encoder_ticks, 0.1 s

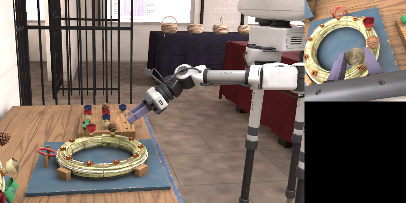R joints -76 98 90 126 127 47 -58, 795 54 130, 79 -15 -59, -19 -98 0, 36. Torso joints 578. Base. Camera 1174 1117 482, -38 -89 -26, -92 39 2
1179,3167,3077,3484,3497,2582,1385,36,578,0,0,2048

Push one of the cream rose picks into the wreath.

1178,3143,3109,3490,3546,2577,1369,30,578,0,0,2048
